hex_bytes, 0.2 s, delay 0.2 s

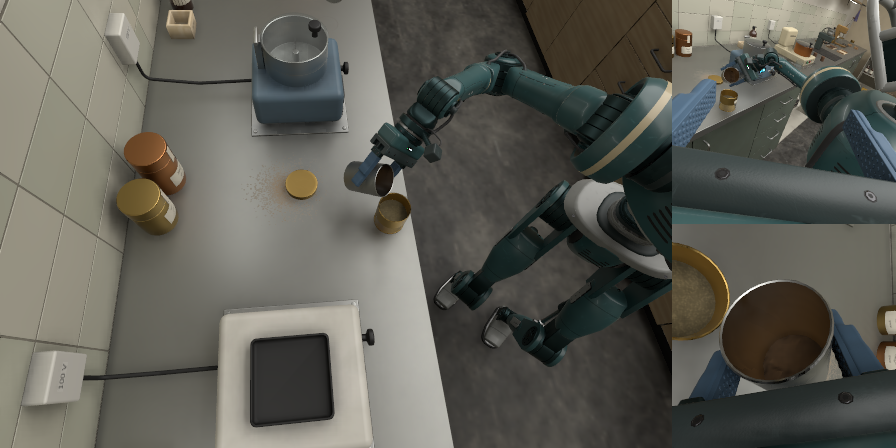R 103 658 377, -55 66 -51, -68 -71 -19, 66. L 612 344 -16, -60 7 80, 79 -8 60, 110. Camera 771, 5 92 39, 100 -5 0

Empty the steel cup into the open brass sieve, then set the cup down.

84782C8187BC7F262F7D0800800800800800800000
